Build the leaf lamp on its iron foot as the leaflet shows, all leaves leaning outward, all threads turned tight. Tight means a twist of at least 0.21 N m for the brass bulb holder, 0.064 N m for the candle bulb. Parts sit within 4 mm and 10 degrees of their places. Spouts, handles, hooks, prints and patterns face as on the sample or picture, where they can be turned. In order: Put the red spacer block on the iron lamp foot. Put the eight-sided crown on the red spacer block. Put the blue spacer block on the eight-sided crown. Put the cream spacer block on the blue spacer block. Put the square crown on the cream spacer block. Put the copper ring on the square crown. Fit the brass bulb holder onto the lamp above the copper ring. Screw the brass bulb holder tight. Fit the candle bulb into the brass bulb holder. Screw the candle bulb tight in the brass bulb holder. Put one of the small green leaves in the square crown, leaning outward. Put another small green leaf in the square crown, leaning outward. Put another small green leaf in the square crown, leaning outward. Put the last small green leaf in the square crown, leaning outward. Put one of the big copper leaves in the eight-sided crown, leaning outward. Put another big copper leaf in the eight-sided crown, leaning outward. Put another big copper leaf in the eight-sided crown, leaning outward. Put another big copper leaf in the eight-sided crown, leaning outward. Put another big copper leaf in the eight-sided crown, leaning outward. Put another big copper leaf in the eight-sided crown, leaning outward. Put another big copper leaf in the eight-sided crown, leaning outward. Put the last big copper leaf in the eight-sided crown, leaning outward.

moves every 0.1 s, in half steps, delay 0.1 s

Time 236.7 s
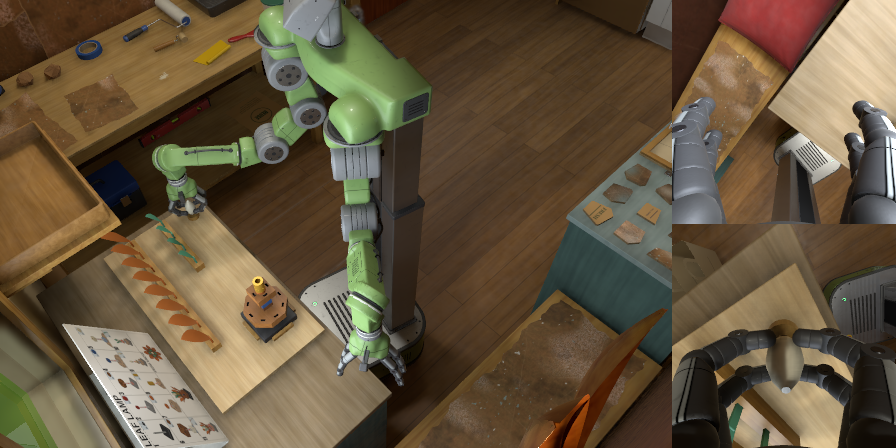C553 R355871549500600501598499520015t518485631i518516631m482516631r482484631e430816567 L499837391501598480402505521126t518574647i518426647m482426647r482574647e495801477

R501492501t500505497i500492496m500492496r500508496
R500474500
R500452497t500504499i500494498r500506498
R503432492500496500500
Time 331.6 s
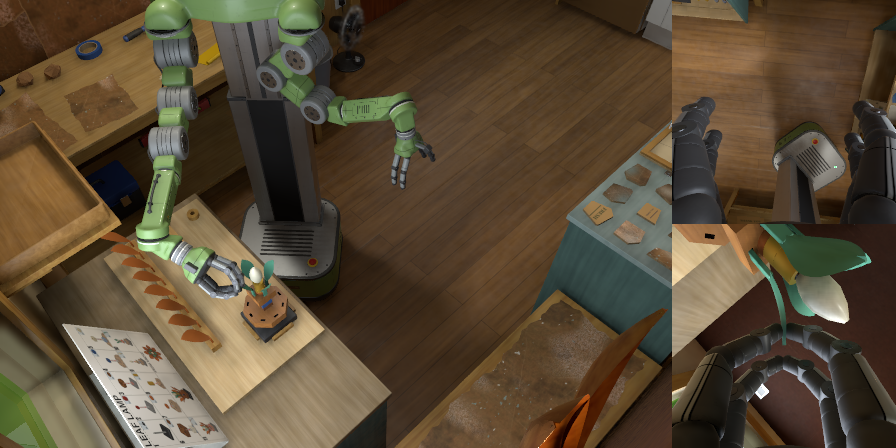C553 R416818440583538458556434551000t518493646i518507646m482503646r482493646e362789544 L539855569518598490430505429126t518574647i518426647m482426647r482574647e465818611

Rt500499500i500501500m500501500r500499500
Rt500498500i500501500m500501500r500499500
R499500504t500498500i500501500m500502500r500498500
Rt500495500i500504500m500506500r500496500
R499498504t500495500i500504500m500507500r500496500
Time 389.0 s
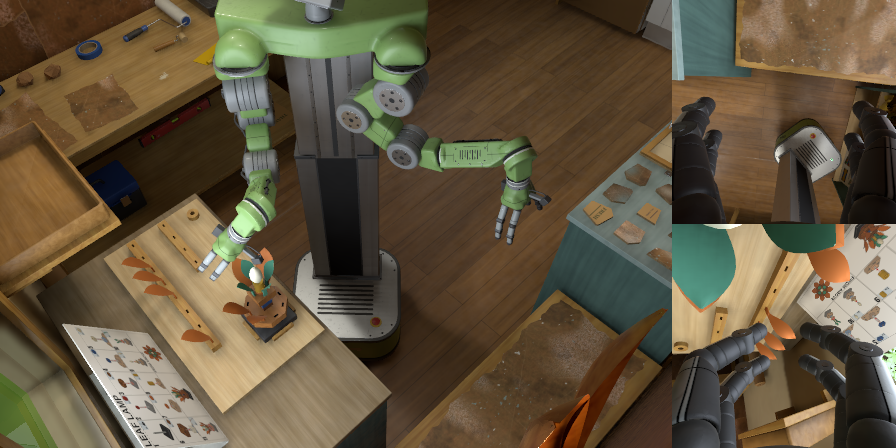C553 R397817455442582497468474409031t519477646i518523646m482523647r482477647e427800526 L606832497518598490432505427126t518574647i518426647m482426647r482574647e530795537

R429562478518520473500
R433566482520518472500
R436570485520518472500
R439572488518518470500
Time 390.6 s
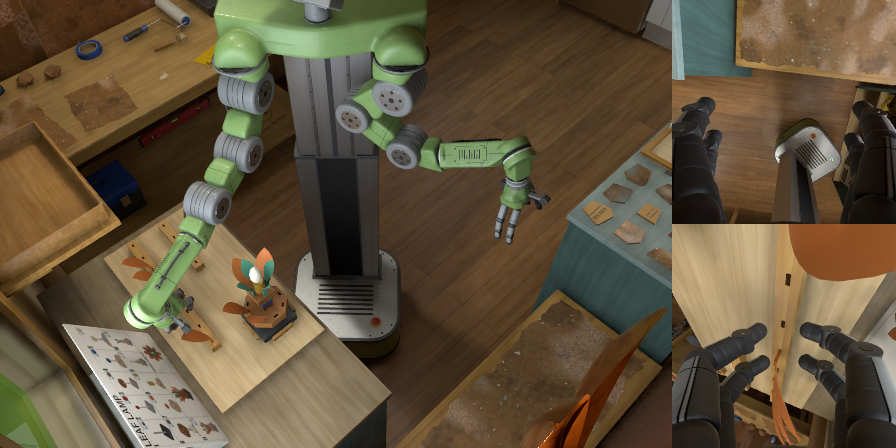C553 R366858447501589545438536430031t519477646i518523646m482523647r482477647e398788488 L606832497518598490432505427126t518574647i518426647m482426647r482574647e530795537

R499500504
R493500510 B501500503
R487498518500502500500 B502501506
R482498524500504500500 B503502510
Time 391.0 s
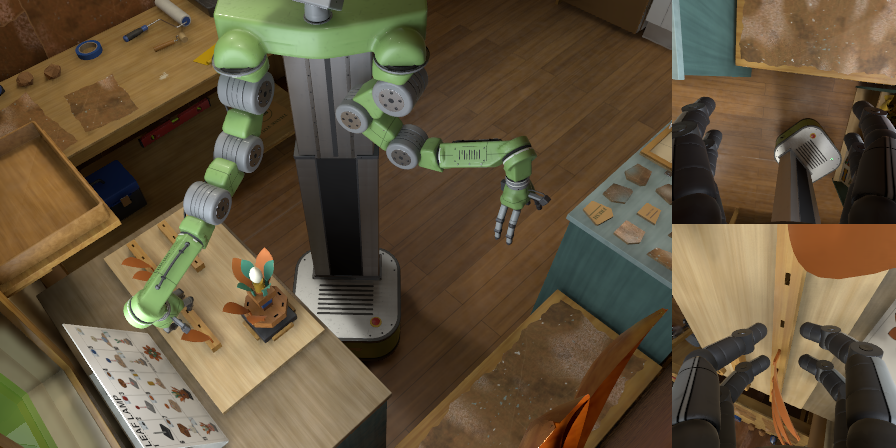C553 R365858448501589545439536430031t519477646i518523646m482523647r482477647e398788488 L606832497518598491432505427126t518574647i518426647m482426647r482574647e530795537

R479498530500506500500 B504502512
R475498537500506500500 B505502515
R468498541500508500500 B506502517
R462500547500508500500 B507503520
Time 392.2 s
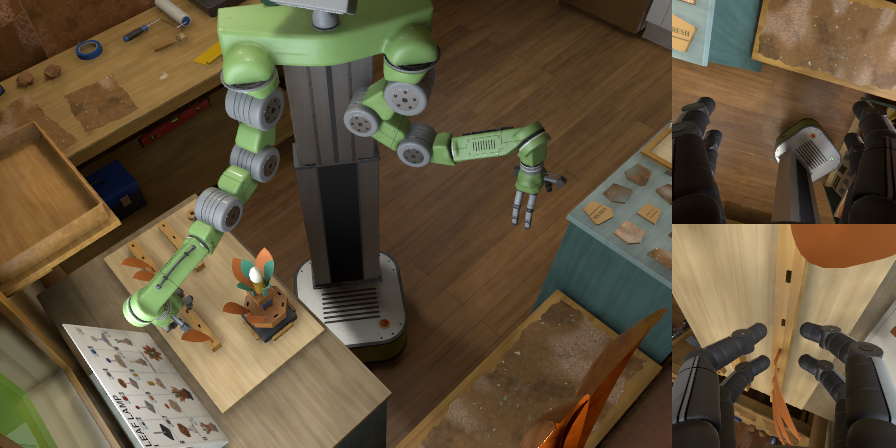C553 R365858448501589545438536430031t519477646i518523646m482523647r482477647e404793485 L618832511519598493445505417126t518574647i518426647m482426647r482574647e537795539

R465498547501506501500 B506503519
R471496541500506500500 B505502517
R472498537500506500500 B505502515
R476498530500506500500 B504502513
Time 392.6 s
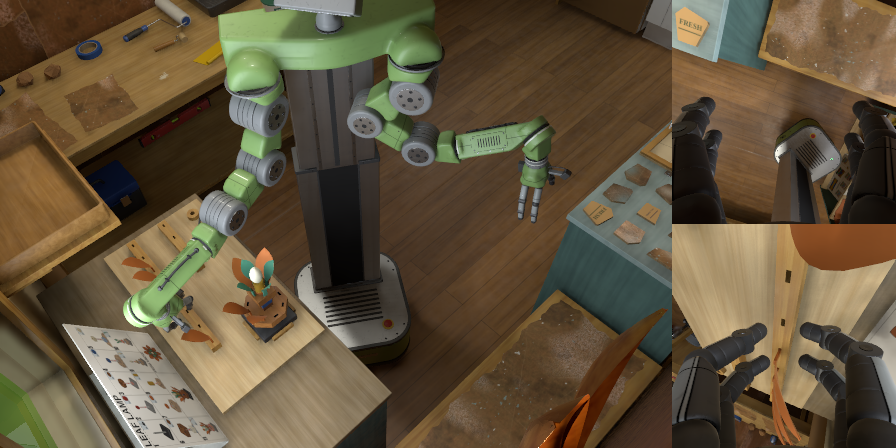C553 R365858448501589545438536430031t519477646i518523646m482523647r482477647e407794484 L622832517520598495449505414126t518574647i518426647m482426647r482574647e540795540

R483500523 B503501510
R490500516500502500500 B502501506
hold
hold
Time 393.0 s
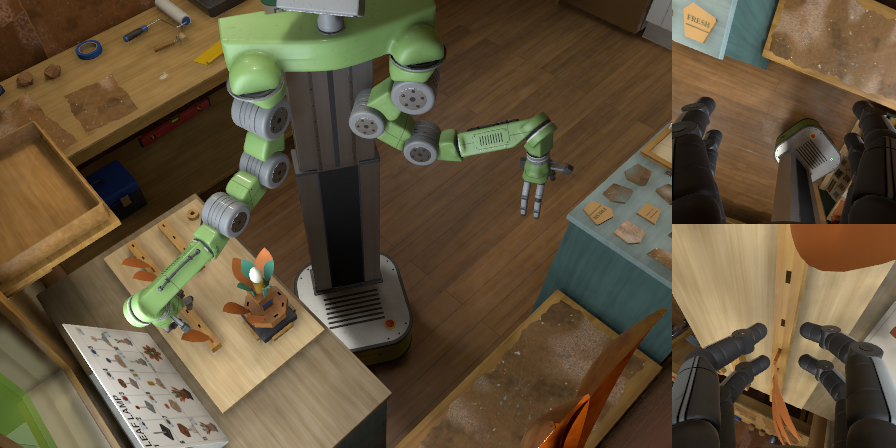C553 R365858448501589545439536430031t519477646i518523646m482523647r482477647e409795483 L624832520520598495452505412126t518574647i518426647m482426647r482574647e541795540

hold
R493482504507498504500
R483466506516496507500e491466477 Le500502500
R470462510523492508500
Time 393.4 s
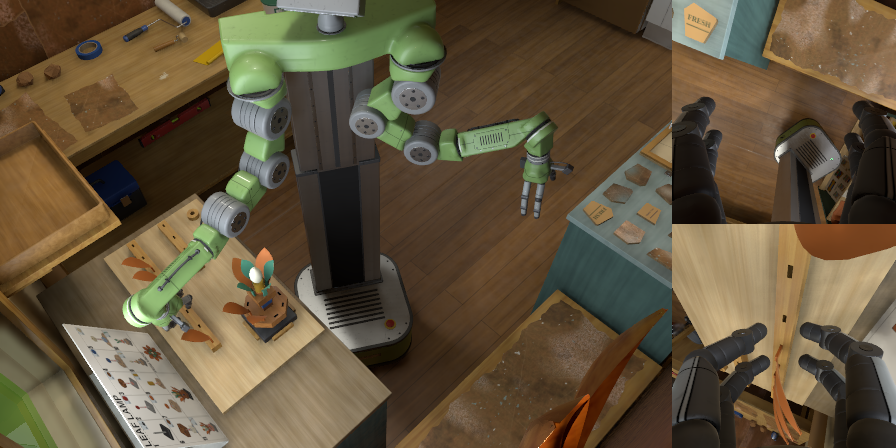C553 R364856449499588548438537431031t519477646i518523646m482523647r482477647e409794482 L624832520520598495452505412126t518574647i518426647m482426647r482574647e541795540

R459470519528490511500
R455484526528492511500
R456492530527492510500
R463502537524492510500
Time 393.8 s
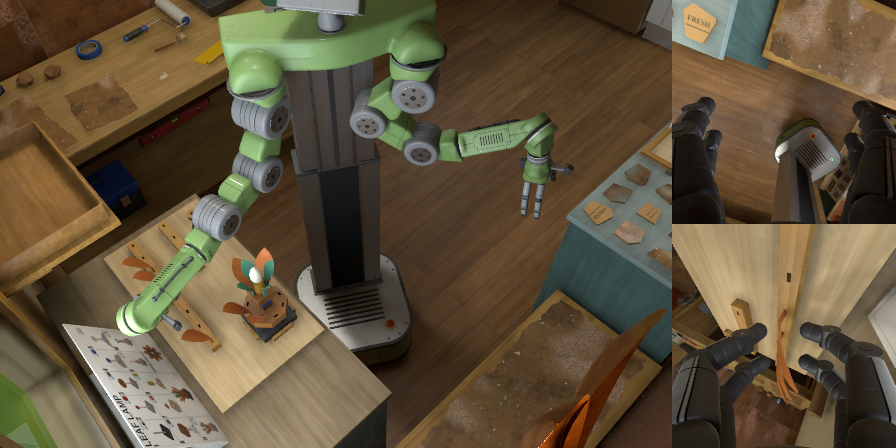C553 R356851453490577563439546435031t519477646i518523646m482523647r482477647e405789476 L624832520520598495452505412126t518574647i518426647m482426647r482574647e541795540

R471510541521494510500
R480516543516496507500
R490516538511496506500
R499510524
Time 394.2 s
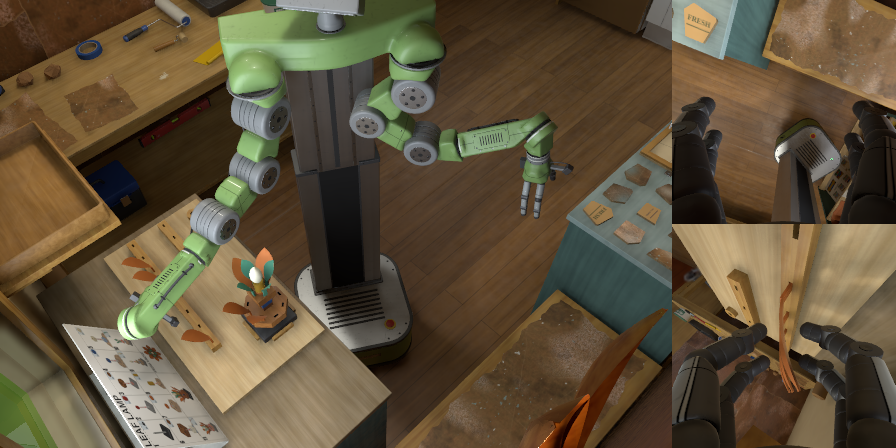C553 R350853461484567573439552440031t519477646i518523646m482523647r482477647e403792475 L624832520520598495452505412126t518574647i518426647m482426647r482574647e541795540

R501504510
hold
hold
hold
hold
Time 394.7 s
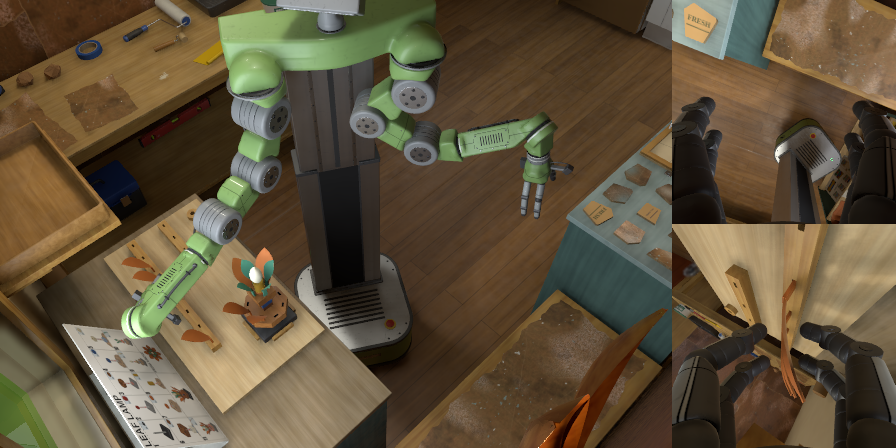C553 R349854463483565574439552440031t519477646i518523646m482523647r482477647e404794477 L624832520520598495452506412126t518574647i518426647m482426647r482574647e541795540

hold
R503498503
hold
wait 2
R503506506t500502500i500498500m500497500r500503500
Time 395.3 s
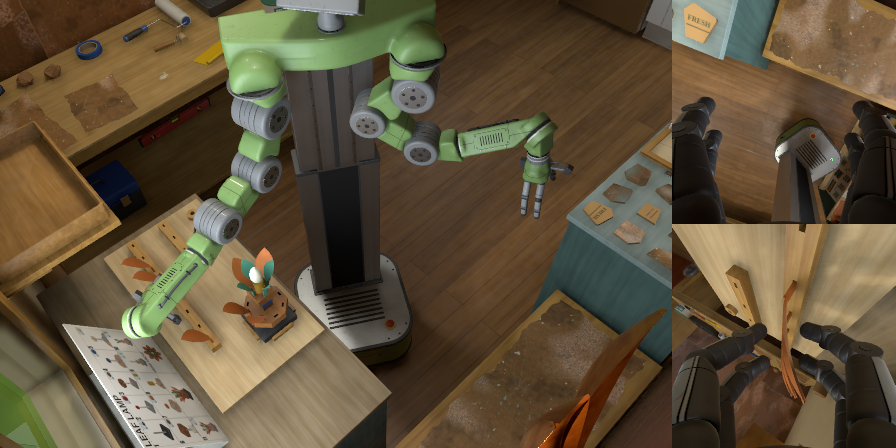C553 R350854463483565574439552440031t519477646i518523646m482523647r482477647e404794477 L624832520520598495452505412126t518574647i518426647m482426647r482574647e541795540

R507514510t500504500i500496500m500495500r500505500
R509514508501500499500m500495500
R504504504t500504500i500496500m500495500r500505500
Rt500504500i500496500m500495500r500505500
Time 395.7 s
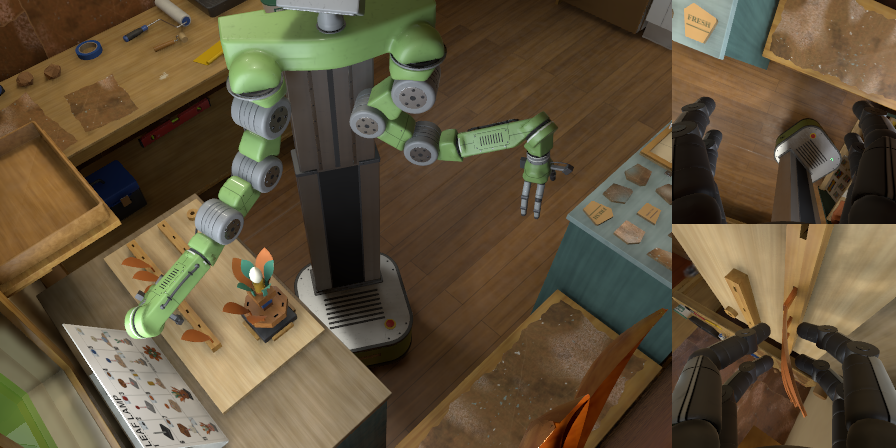C553 R351856464483565574439552440024t519480646i518520646m482518647r482481647e405795478 L624832520520598495452505412126t518574647i518426647m482426647r482574647e541795540

Rt500504500i500496500m500495500r500505500
Rt500504500i500496500m500495500r500505500
Rt500504500i500496500m500495500r500505500
Rt500504500i500496500m500495500r500505500
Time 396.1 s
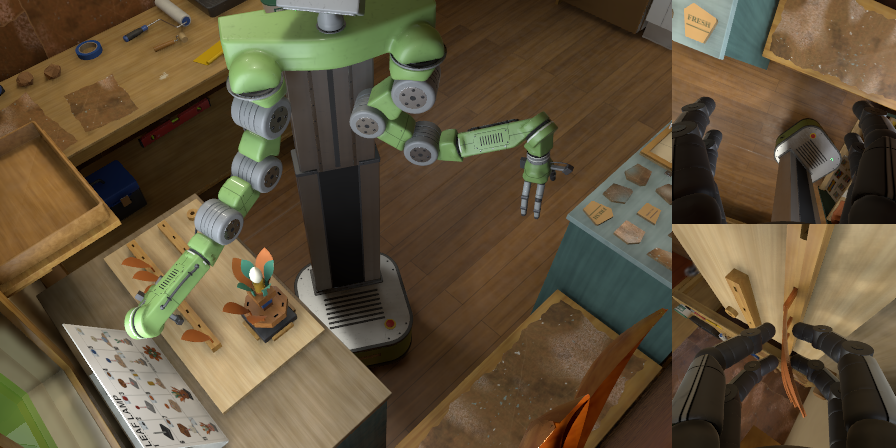C553 R351856464483565574439552440014t519485646i518515646m482513647r482487647e405795478 L624832520520598495452506412126t518574647i518426647m482426647r482574647e541795540

Rt500504500i500496500m500495500r500505500
Rt499504500i500496500m500494500r500505500
Rt499504500i500496500m500495500r500505500
Rt500504500i500496500m500499499r500500499
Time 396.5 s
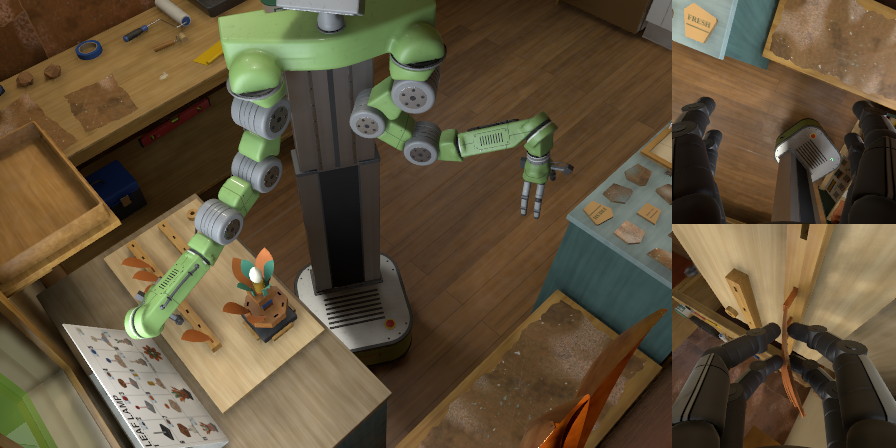C553 R351856464483565574439552440005t518490646i518511646m482508647r482491647e405795478 L624832520520598495452505412126t518574647i518426647m482426647r482574647e541795540

R501496501t500504500i500496500r500500499
R501484501t500499500i500496500
R499470501t500504498i500494497m500491496r500508497
R499464501t500512494i500482491m500479490r500520491
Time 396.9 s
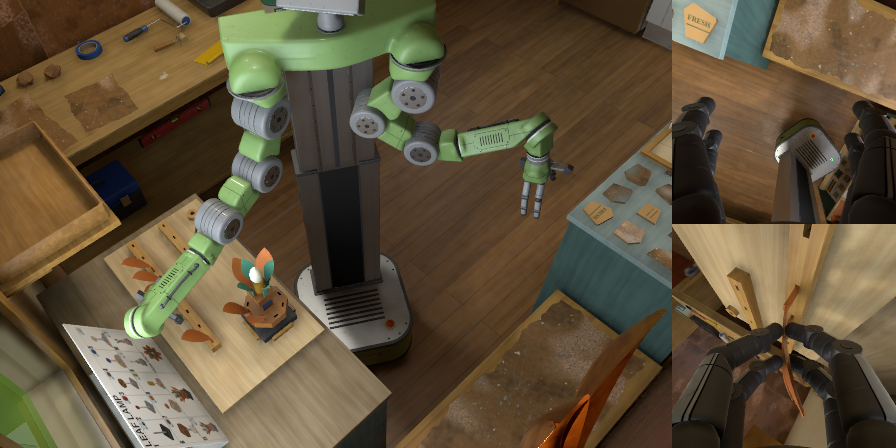C553 R351854463483565574440552440001t518491647i518508647m482509647r482491647e405795478 L624832520520598495452506412126t518574647i518426647m482426647r482574647e541795540

R500468500499498501500t500521488i500473483m500470482r500530483
R504472493499494501500t500522487i500472482m500468480r500531481
R511474486497488503500m500469481
R525466472496480504500r500529482
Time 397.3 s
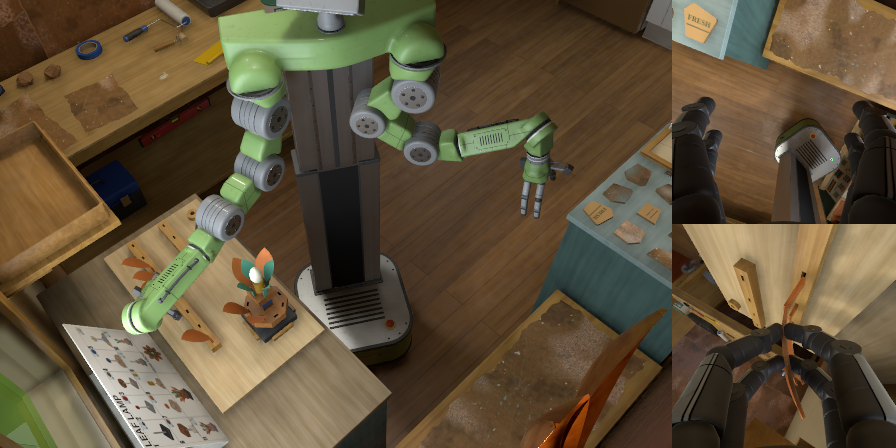C553 R351848462480566573441551438000t518494646i518506645m482506646r482494646e406792479 L624832520520598495452506412126t518574647i518426647m482426647r482574647e541795540

R539458460493472504500
R556450446493468504500
R569448439493466504500
R577450436494464506500
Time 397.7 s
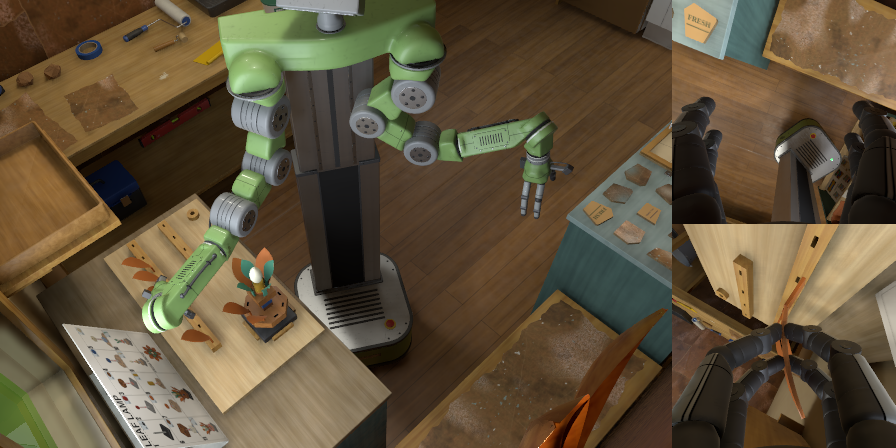C553 R359840452464568564453546425000t518494646i518506645m482506646r482494646e415793481 L624832520520598495452506412126t518574647i518426647m482426647r482574647e541795540

R580456436494464506500
R582462437494466506500
R582464437494468506500
R586470439496468507500
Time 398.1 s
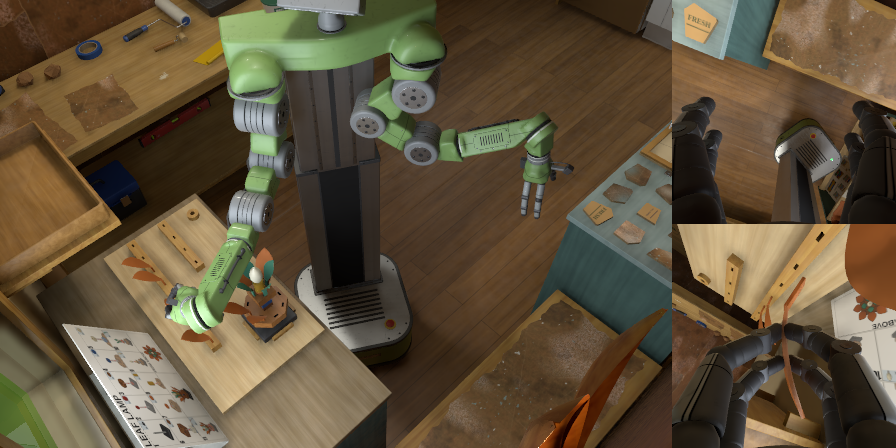C553 R375831438447569549472541413000t518494646i518506645m482506646r482494646e426791482 L624832520520598495452506412126t518574647i518426647m482426647r482574647e541795540

R589474439496468507500
R592478442497468508500
R592482444499468507500
R594486447499468507500
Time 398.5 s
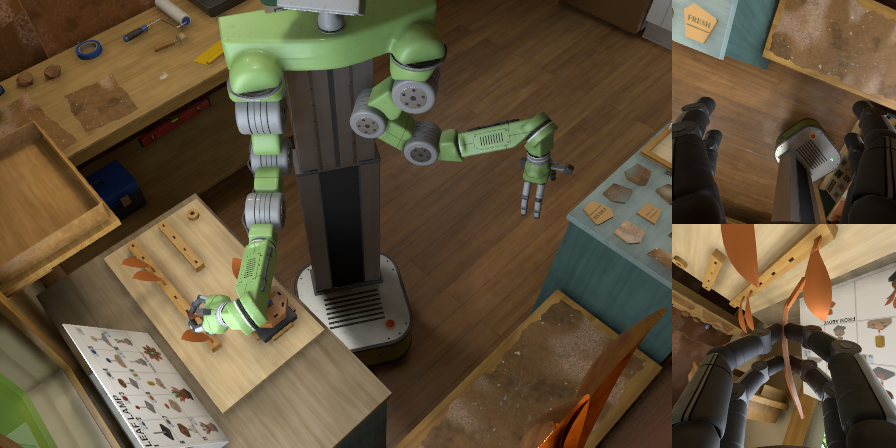C553 R393826425433566534491538408000t518494646i518506645m482506646r482494646e435791481 L624832520520598495452506412126t518574647i518426647m482426647r482574647e541795540

R596490451499468507500
R600494458497468508500
R603496467499466510500
R607502482501466510500
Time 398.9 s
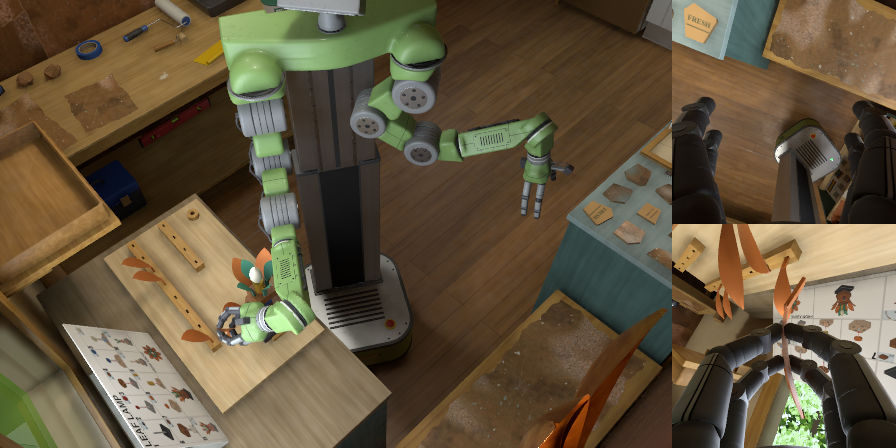C553 R414824415423562517510537408000t518494646i518506645m482506646r482494646e445791480 L624832520520598495452506412126t518574647i518426647m482426647r482574647e541795540

R605508499501464510500
R598514526501464510500
R585518550503464511500
R567520575504464513500
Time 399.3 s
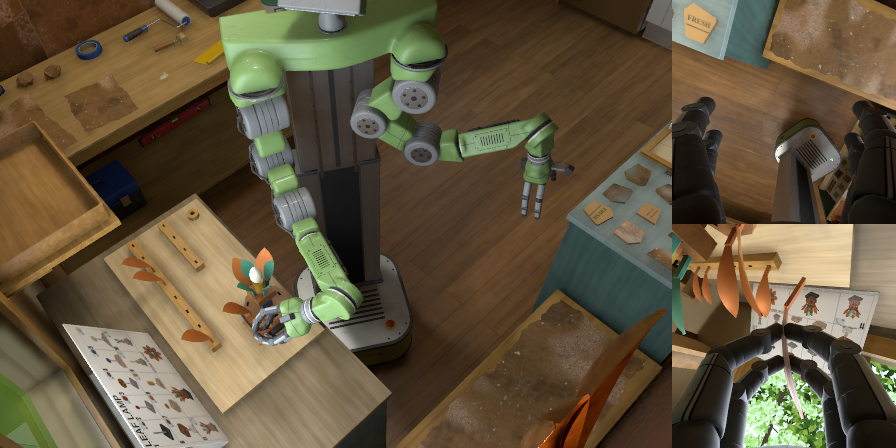C553 R435826415417556497530540413000t518494646i518506645m482506646r482494646e453795486 L625832520520598495452506412126t518574647i518426647m482426647r482574647e541795540

R549524590504466513500
R525528597506468514500
R505532595506472514500
R489534576504480510500
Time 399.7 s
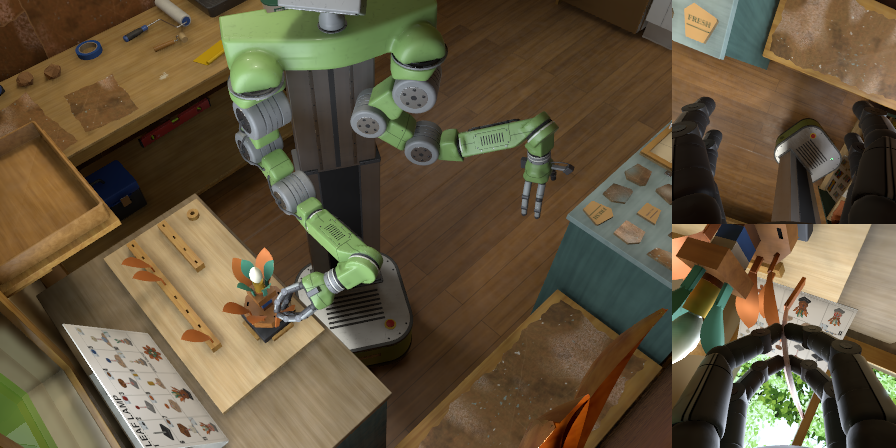C553 R444831433415548477546546424000t518494646i518506645m482506646r482494646e451802505 L625832520520598495452505412126t518574647i518426647m482426647r482574647e541795540

R483532551503488506500
R486522526503494503500
hold
hold
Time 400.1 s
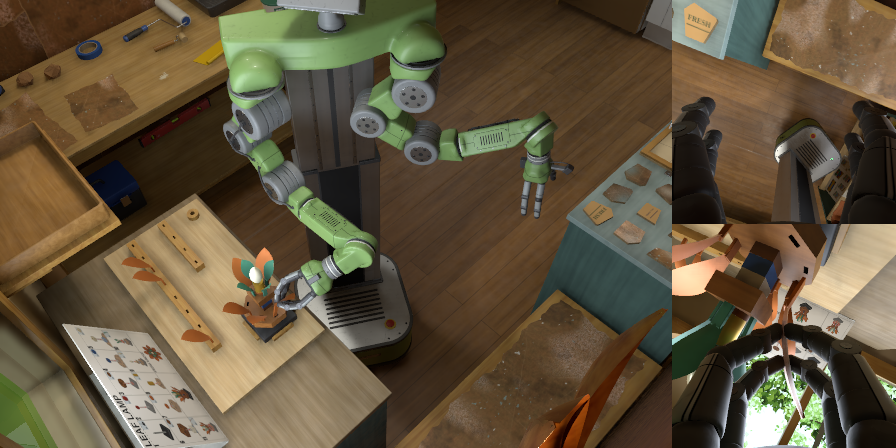C553 R442836442416545470551549430000t518494646i518506645m482506646r482494646e443805517 L624832520520598495452505412126t518574647i518426647m482426647r482574647e541795540

Rm500470482r500530481
hold
R497498503
R496502501500502503500
R496508501501506504500
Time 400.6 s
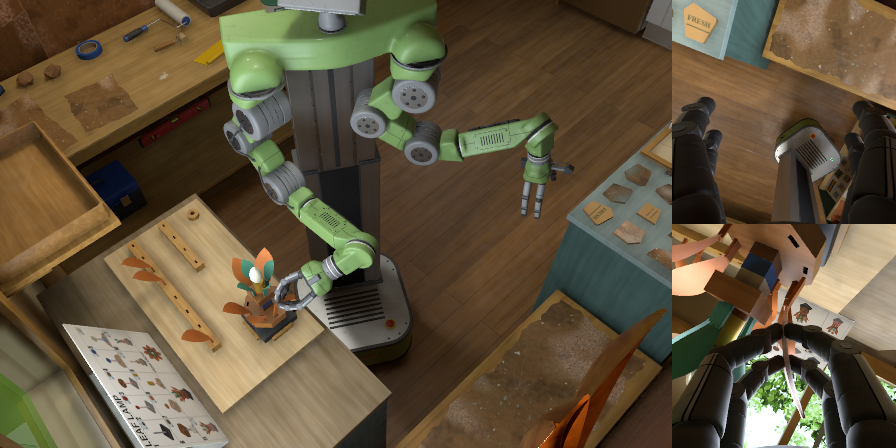C553 R442836441416545471551549430000t518494646i518506645m482506646r482494646e443805517 L625832520520598495452505412126t518574647i518426647m482426647r482574647e541795540

R499510501501508504500
R503510503
R503508506
R504506507
